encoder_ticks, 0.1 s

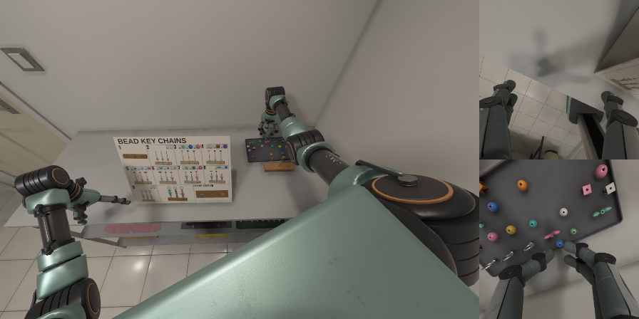R joints 48 21 41 14 -91 -62, 618 -447 850, 0 0 -100, 70 72 0, 14, tips 0 -16 145, 12 15 147, -12 15 146. L joints 23 17 90 17 -113 90, 522 340 876, 0 0 -100, 0 -100 0, 126, tips 0 75 145, 12 -74 147, -12 -74 147. Torso joints 734. Base. Camera 120 -32 1486, 52 -26 -81, -44 -90 0
2596,2289,2519,2207,1007,1347,14,0,-16,145,12,15,147,-12,15,146,2311,2242,3073,2242,760,3072,126,0,75,145,12,-74,147,-12,-74,147,734,0,0,2048

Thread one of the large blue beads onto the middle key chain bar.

2599,2289,2521,2206,1002,1347,14,0,-15,145,12,14,147,-12,15,146,2311,2242,3074,2242,760,3072,126,0,75,145,12,-74,147,-12,-74,147,734,0,0,2048
